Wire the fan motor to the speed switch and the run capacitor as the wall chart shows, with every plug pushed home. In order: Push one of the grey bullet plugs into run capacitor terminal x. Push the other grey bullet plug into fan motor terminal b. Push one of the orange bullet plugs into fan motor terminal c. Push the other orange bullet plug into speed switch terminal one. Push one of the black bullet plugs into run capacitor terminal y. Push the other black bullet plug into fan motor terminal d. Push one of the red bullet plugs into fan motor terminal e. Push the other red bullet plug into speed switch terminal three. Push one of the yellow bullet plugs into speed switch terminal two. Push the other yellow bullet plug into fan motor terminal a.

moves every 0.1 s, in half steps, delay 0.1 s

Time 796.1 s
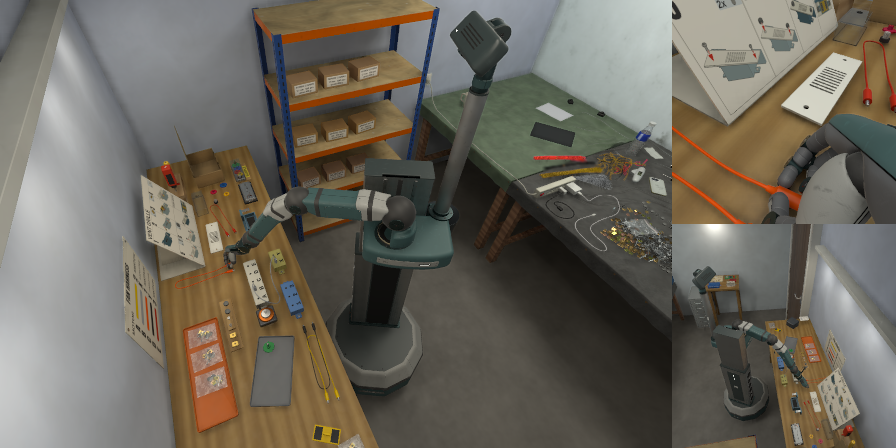C548 R375828480465583455447522582001t518534606i519556608m506544568e467713468

R492504494510482488500
R492504494513478486500m500501498
R492504494512476488500
R492504496512476488500t500502499
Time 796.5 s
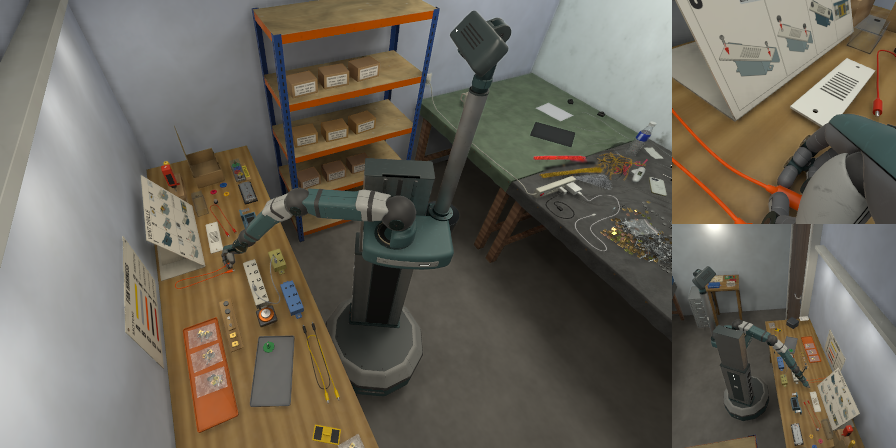C548 R374828480477588458438520576001t518534606i519556608m506544566e467715468

R492504496512476488500
R492504498514474489500
R492504498514472491500
R494504498516470491500
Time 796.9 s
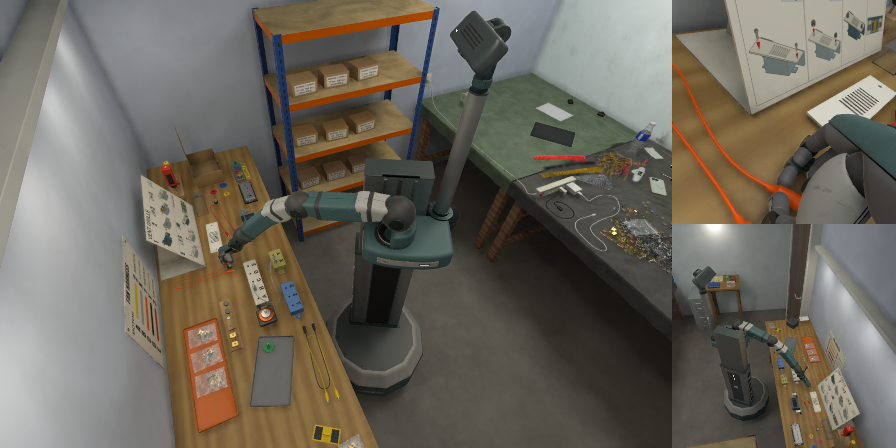C548 R373828480491593465427518566001t518534606i519556608m506544565e467719467

R494504500516470493500
R492504500516470493500
R492502500516468493500
R494504500516468495500
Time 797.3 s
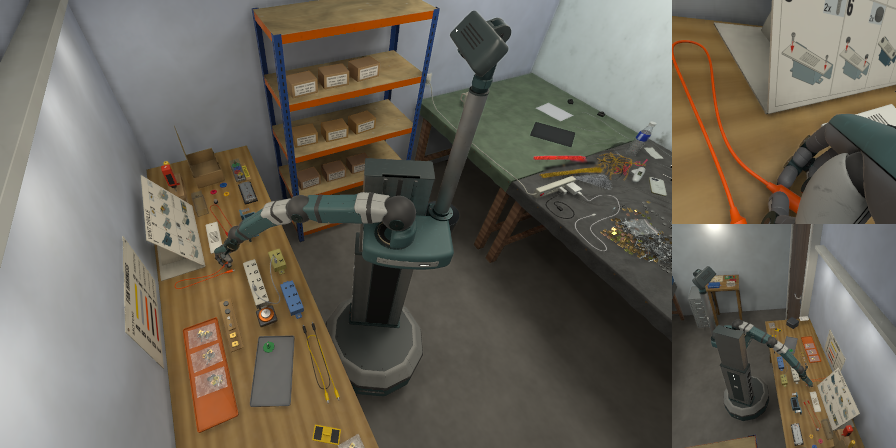C548 R372828480503597475415516550001t518534606i519556608m506544565e468724466

R494502502516468495500
R494502502516468495500
R494502502518468497500
R494502504518468499500
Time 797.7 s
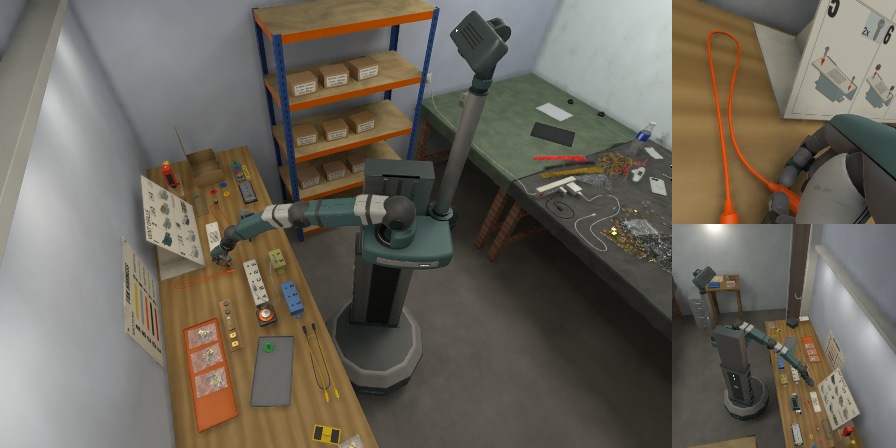C548 R371828481511599489406514531001t518534606i519556608m506544565e469730465

R494504504518468499500
R494504504518470501500
R496504506518470501500
R496502506518472501500
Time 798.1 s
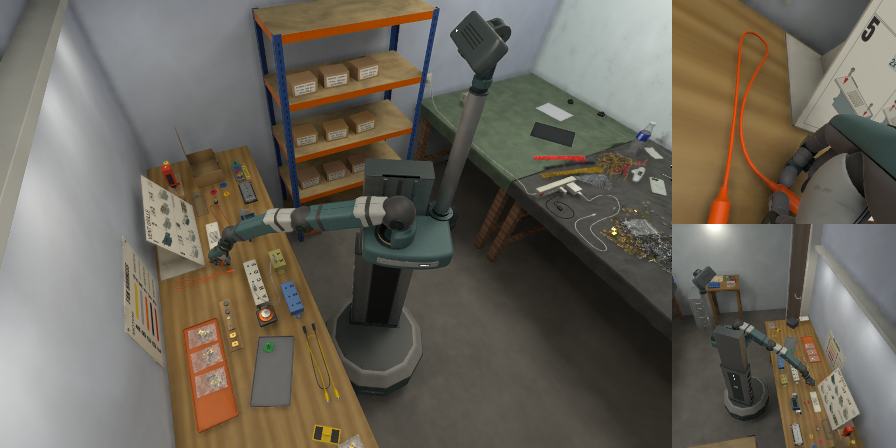C548 R369828482512599504401511511001t518534606i519556608m506544565e470734465

R496502506518472503500
R496504506518474505500
R494502506518474505500
R494502506518476505500
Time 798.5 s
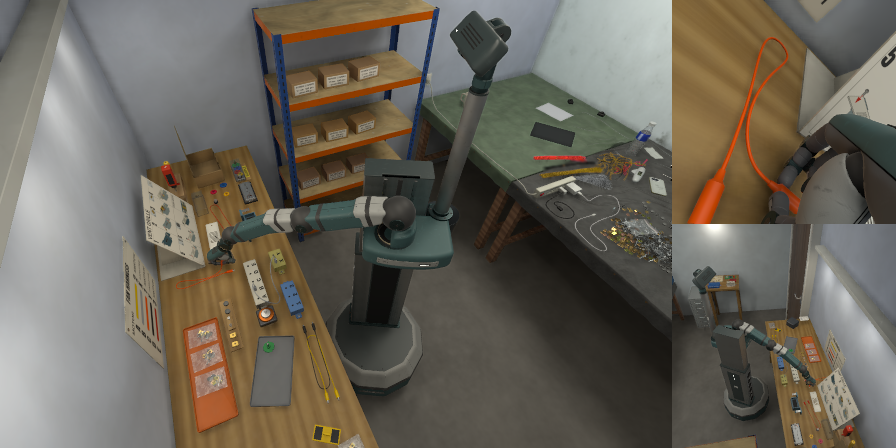C548 R368828484507598519401509493001t518534606i519556608m506544565e469733464

R496504508516478505500
R498504508516480505500
R496504508516480507500
R496502510518480509500
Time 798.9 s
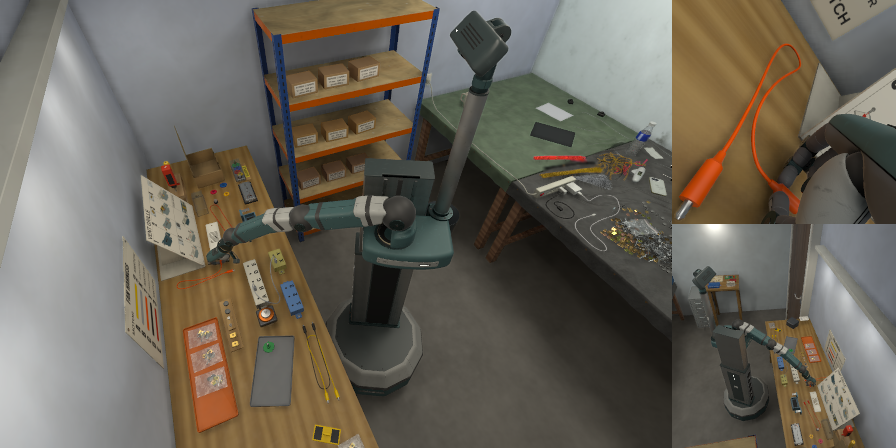C548 R367828485500595531403507478001t518534606i519556608m506544565e469730465

R496502510516482509500
R496504510516484507500
R496502510516484509500
R498502510516486509500
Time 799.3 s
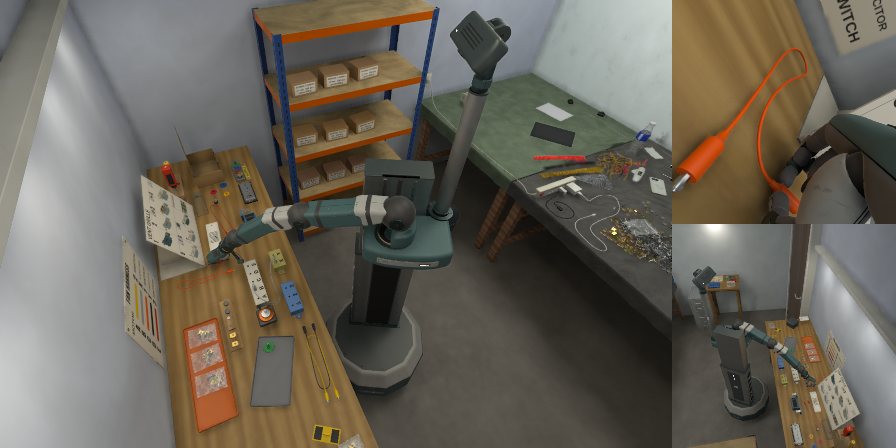C548 R365827487490590541406505466001t518534606i519556608m506544565e468727465

R496502512516488509500
R496502512516488511500t501501500i500497498m500500501
R498504512516488511500
R498502512514490511500
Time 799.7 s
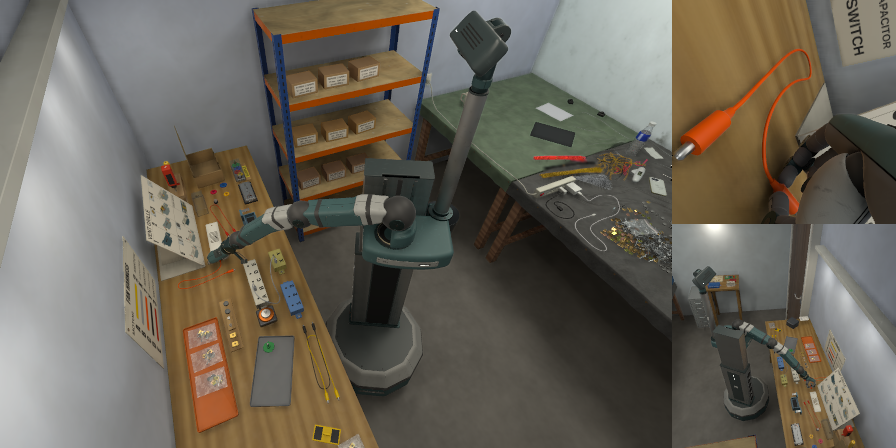C548 R364827490479584550409502458002t518534606i519556608m506544566e468726465

R498502512514492511500t500502499
R495502514514492511500
R498502512512492508500
R500502508508496504500
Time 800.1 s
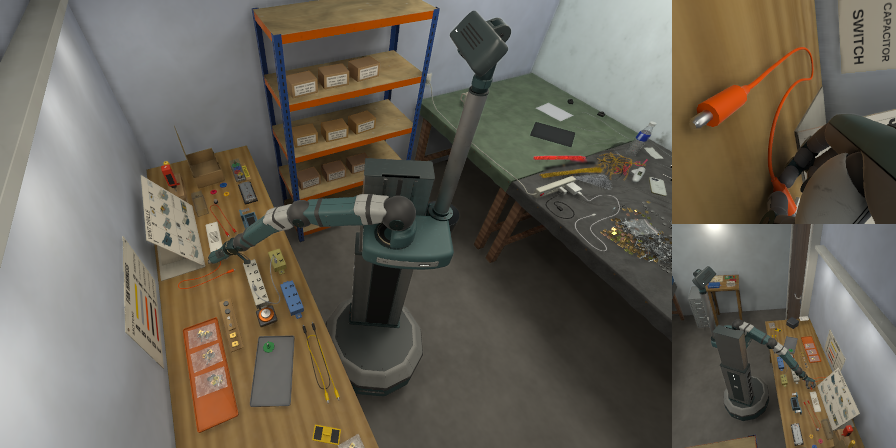C548 R363827492470577556412500452002t519534607i519556608m506544566e468727466

hold
R500502502
hold
Rt500501499i501498499
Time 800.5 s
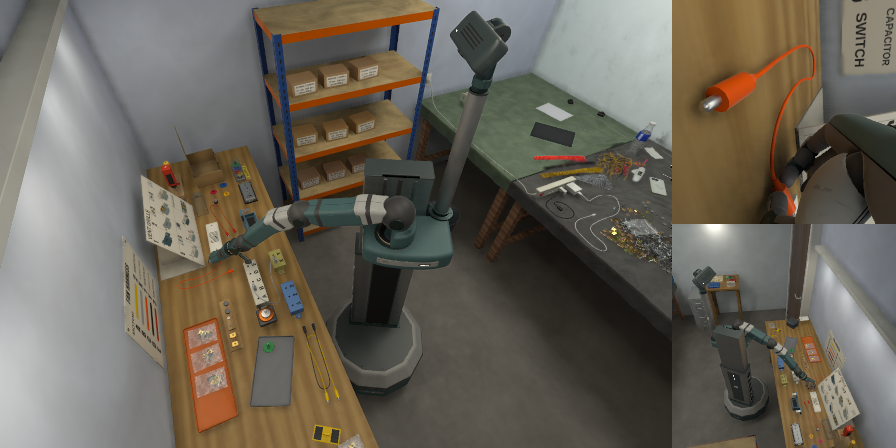C548 R362827493468576557413500451002t519534607i519556608m506544566e468727466

Rt500501500i500499500
Rt500498500i500502500
Rt500496501i499504500
Rt500493501i499508500m500500501
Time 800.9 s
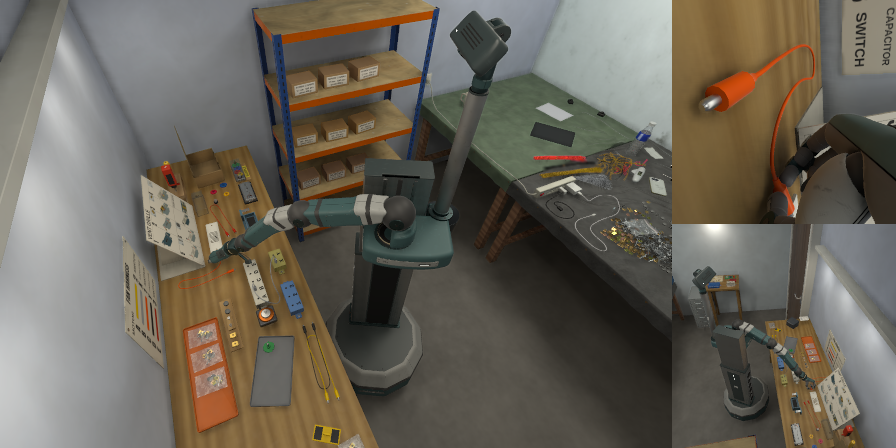C548 R362827493468576557413500451004t519532606i519559608m506544566e468727466

Rt499493501i499507500m500499504
Rt499494501m500499505
Rt499497500i500501500m500500505
Rm500500504
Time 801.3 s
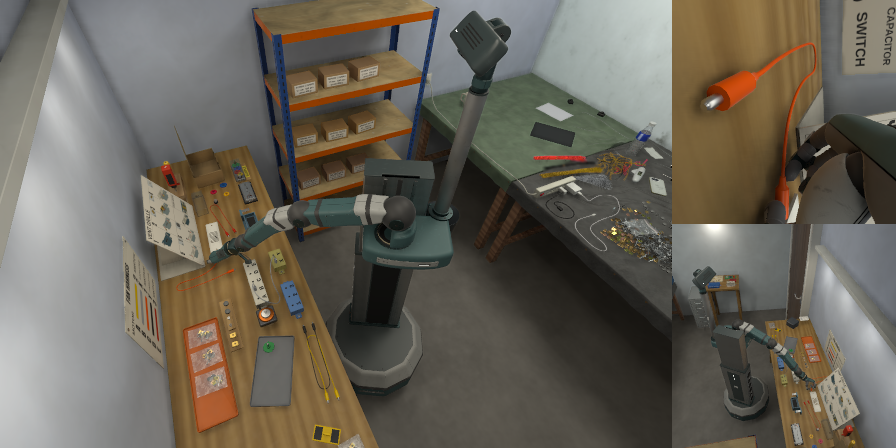C548 R362827493468576557413500451014t517525607i518565608m506543571e468727466

hold
Rt500501500
Rt500502499i500498499
Rm500500498
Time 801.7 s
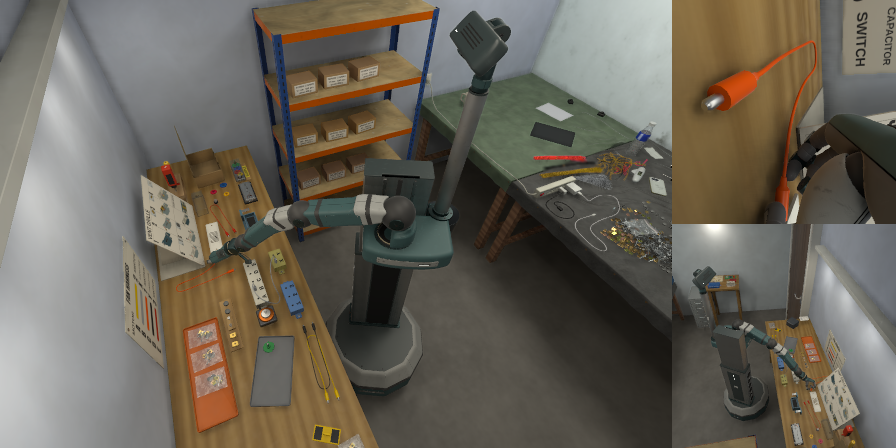C548 R362827493468576557413500451013t517526607i518565608m506543574e468727466

Rt500502499m500500497
Rt500501501i500501501m500500499
Rt500501501m500500502
hold
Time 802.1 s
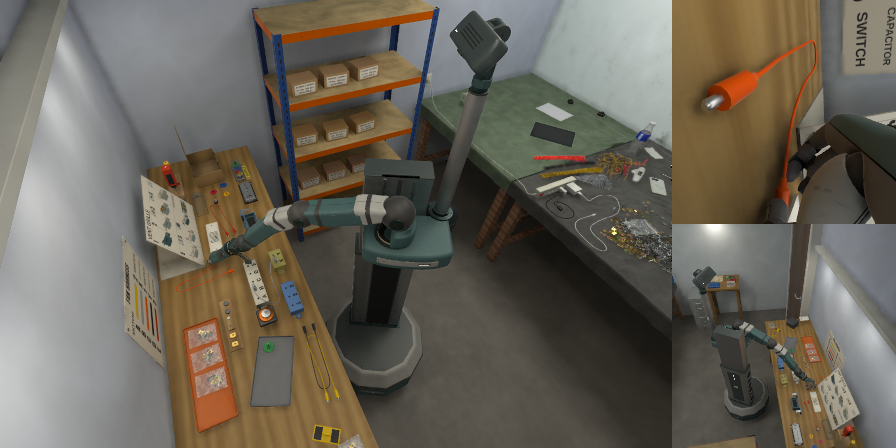C548 R362827493468576557413500451011t517528607i518564608m506543572e468727466

hold
hold
hold
hold
R500500506492506498500
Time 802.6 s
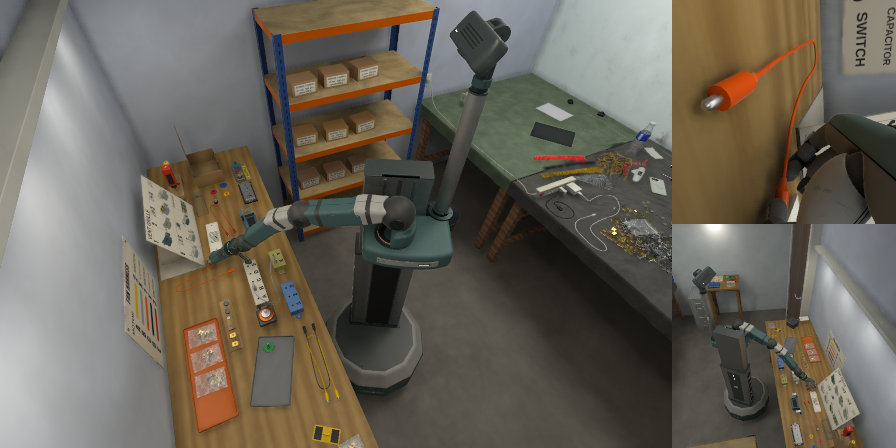C548 R362827493468576557413500451011t517528607i518565608m506543574e468727466

R502500512486512493500
R501500516482516491500
R499500514484514493500
R500502508490508496500
